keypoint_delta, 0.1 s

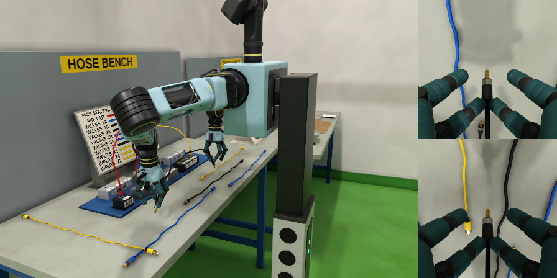R 15 477 1475, -4 100 -8, 91 0 -42, 40, tips 19 -28 131, 19 28 131, -19 10 132, -19 -9 132. L -195 477 1025, 4 99 10, -91 0 42, 40, tips 19 28 131, 19 -28 131, -19 -10 131, -19 9 131. Base. Camera 574, -1 25 97, 100 2 0

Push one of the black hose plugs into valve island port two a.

R500500500505500498497500502i500499500m500483493r500517492 L500500500497499502505500498i500500500m500517492r500483492 B500500500
